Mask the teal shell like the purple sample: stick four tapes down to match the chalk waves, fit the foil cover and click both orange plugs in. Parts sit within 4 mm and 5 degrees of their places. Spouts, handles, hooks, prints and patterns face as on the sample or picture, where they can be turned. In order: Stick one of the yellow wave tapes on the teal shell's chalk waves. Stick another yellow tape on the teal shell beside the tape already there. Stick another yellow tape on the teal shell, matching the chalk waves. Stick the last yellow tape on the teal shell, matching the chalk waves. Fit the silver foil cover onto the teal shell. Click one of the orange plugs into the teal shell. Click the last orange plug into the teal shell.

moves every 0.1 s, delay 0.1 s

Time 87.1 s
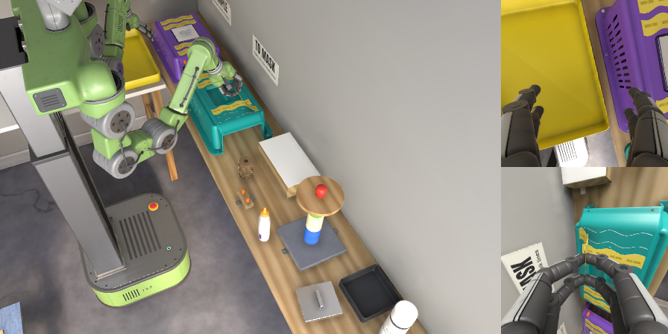C550 R488760569540586533421550466000t518496645i518506645m482504645r482496645e426757504 L375777676503596527599492515126t518574647i518426647m482426647r482574647e366758595

R497506498
R499502499
hold
hold
R499504498499500502500
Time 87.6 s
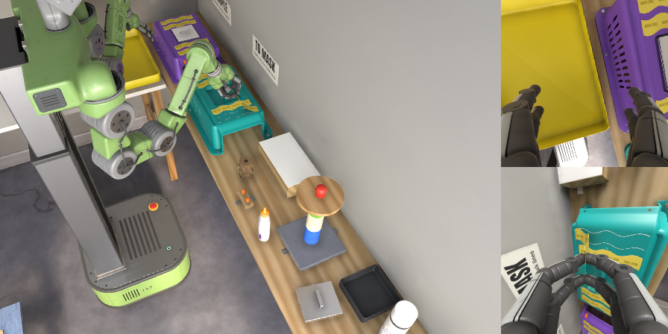C550 R487762568540586533421550466000t518496645i518506645m482504645r482496645e425759503 L375777676503596527599492515126t518574647i518426647m482426647r482574647e366758595

R497508497498500504500
R495513496497500506500
R493516496497500508500
R491519495496500510500
R490520494494500512500
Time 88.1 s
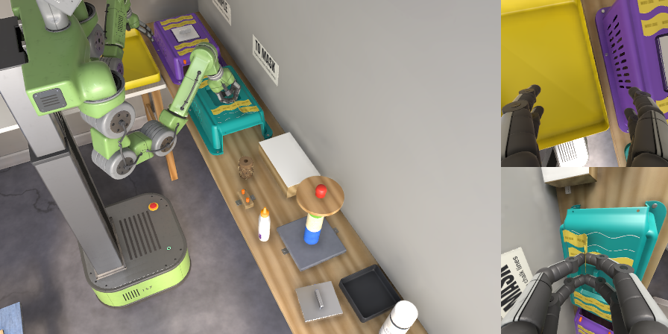C550 R485769567531591529416540464000t518496645i518506645m482504645r482496645e425759503 L375777676503596527599492515126t518574647i518426647m482426647r482574647e366758595

R488519493493500515500
R486518493492500517500
R488515493493500516500
R490512495493500515500
R493509496495500512500
